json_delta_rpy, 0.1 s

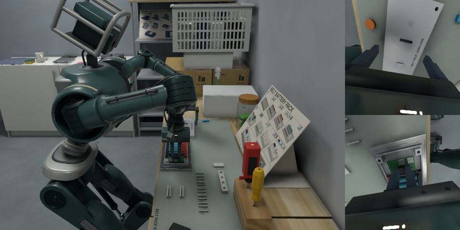R 328 3 46, 0 3 -100, -100 -1 0, 15. L 366 335 47, 0 0 -100, 100 -5 0, 110. Base. Camera 355 -1007 643, -4 92 -38, 100 3 -1

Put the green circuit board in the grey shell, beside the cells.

{"right": {"grip": 0.09}, "left": {"position": {"x": 0.8, "y": 0.6, "z": -4.0}}}
